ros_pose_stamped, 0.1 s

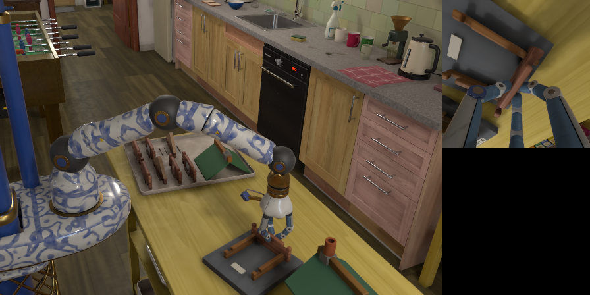R 554 -356 71, 1 1 -100, 95 30 1, 15, tips 0 -18 146, 12 8 145, -11 8 145. Base. Camera -30 -1207 900, 38 79 -47, 91 -41 4
pose: {position: {x: 0.5537, y: -0.3557, z: 0.0710}, orientation: {x: 0.592, y: 0.806, z: 0.007, w: 0.000}}
gripper: {position: 0.0145}
thumb: {thumb_x: 0.0000, thumb_y: -0.0177, thumb_z: 0.1462}
index: {index_x: 0.0116, index_y: 0.0080, index_z: 0.1449}
middle: {middle_x: -0.0115, middle_y: 0.0081, middle_z: 0.1452}
base: {forward: 0.0000, left: 0.0000, turn_left: 0.000}

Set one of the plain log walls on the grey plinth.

pose: {position: {x: 0.5537, y: -0.3557, z: 0.0713}, orientation: {x: 0.592, y: 0.806, z: 0.007, w: 0.000}}
gripper: {position: 0.0000}
thumb: {thumb_x: 0.0000, thumb_y: -0.0141, thumb_z: 0.1450}
index: {index_x: 0.0107, index_y: 0.0058, index_z: 0.1442}
middle: {middle_x: -0.0098, middle_y: 0.0059, middle_z: 0.1441}
base: {forward: 0.0000, left: 0.0001, turn_left: 0.000}
